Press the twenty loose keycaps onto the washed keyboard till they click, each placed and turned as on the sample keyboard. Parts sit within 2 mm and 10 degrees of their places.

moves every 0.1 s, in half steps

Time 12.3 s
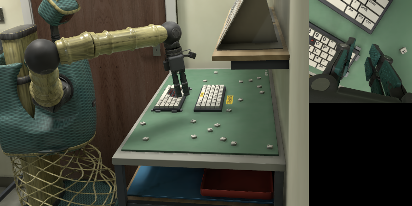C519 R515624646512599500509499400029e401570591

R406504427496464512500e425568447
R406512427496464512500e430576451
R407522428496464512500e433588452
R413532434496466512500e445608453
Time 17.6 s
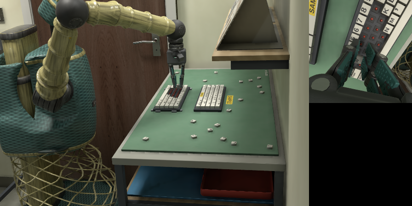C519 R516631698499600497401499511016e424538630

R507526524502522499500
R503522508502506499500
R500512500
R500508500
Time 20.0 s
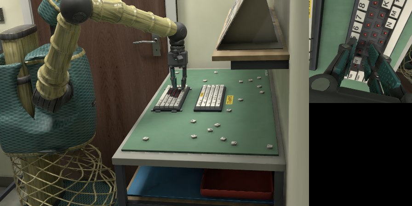C519 R517634700497600493402499521026e427535637

R498500501499500498474
hold
R500498500
hold
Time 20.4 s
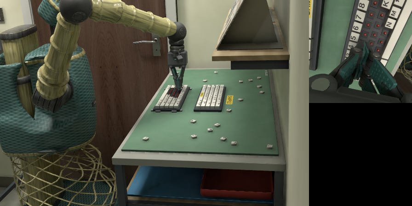C519 R517633700498600492402500521000e427535637

hold
R499506503
R501512502
R500518500
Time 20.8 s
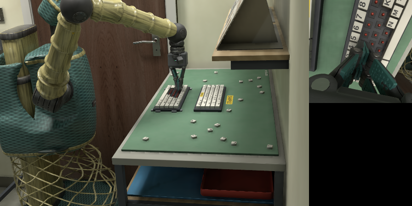C519 R517635700498600492402500521000e427535638

R500522500e512508496
R498526501e514510495
R500534500499500503500
R500534500
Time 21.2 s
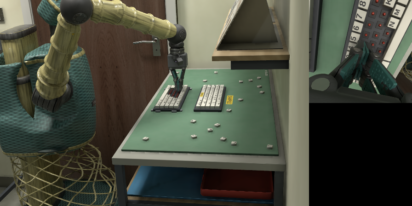C519 R517636700499600494402500521000e428536636

hold
R498534501
hold
R498532501
R498510501
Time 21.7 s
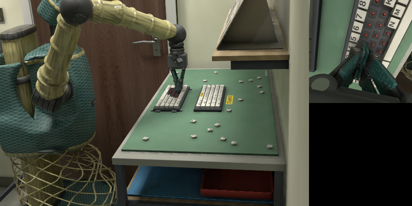C519 R517636700499600494402500521000e428536636

R501480502495500503524e496492512
R507460510497494502500e498492511
R518452522500484500500e508496512
R539468546502470499500e536506521
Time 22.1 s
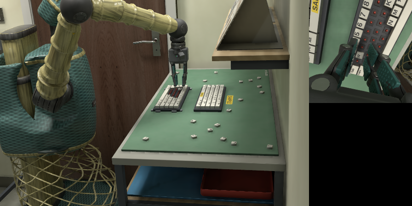C519 R518630701498600493402499518024e428535638

R561484567503456501500e564518533
R573494581503448501500e583526543
R577500588503444501500e588534546
R578504589504444499500e588538551
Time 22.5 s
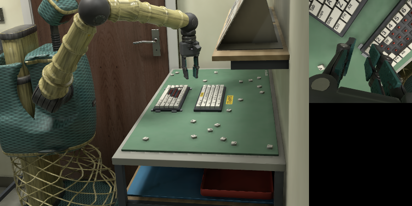C519 R534627718500600495402498479030e444540646

R578510592506446501500e586544555
R572520587506448501500e581546554
R565530577504452499500e574548551
R546528556503464501500e554540536
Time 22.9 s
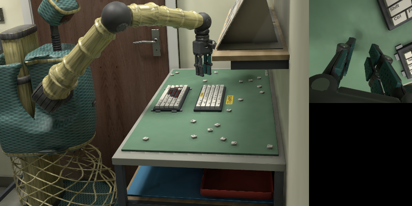C519 R550631736499600498417498444030e462550658

R527520532502478499500
R512508514502488499500
R503502505502496499500
hold
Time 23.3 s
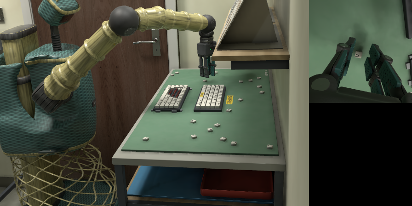C519 R553633741499600498424498435030e467554661

hold
hold
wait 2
R499500498
hold
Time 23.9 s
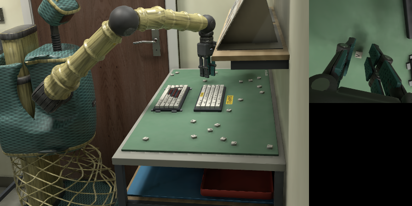C519 R553634741499600499424499435030e467554661

hold
hold
R498508501500496500500
R498518501500492500500
R500526500500492500500
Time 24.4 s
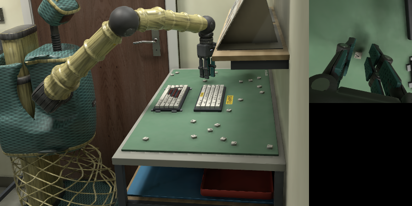C519 R553635741499600499425499433030e467554661

R500528500500494500500
R498520501
R501512502
hold
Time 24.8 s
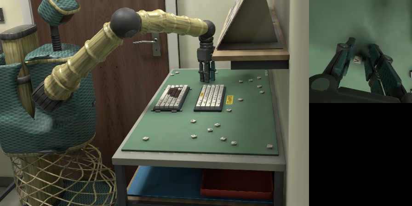C519 R553640741499600499428499431030e468556661

hold
R498498501500500500481
Re501504494
R500500500
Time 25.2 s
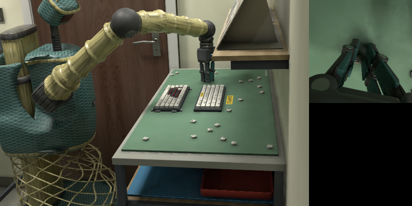C519 R553640741499600499428499431017e468556660

hold
hold
R498500501500500500494
hold
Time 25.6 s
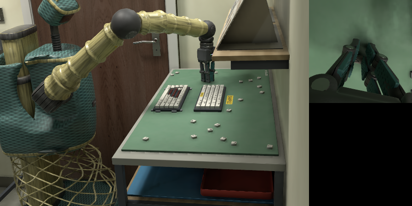C519 R553640741499600499428499431016e468556660

hold
hold
R499486498
R495470493500502500500
R480454478500514500500
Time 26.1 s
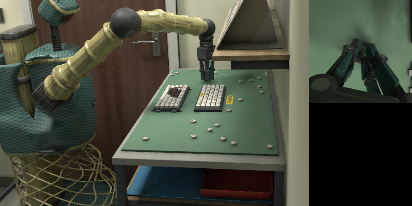C519 R553637740499600499427499431016e467555660

R462452458500524500500e453466464
R444454439500534500500e438462445
R432464426500540500500e427462436
R428480421498542501500e421466435
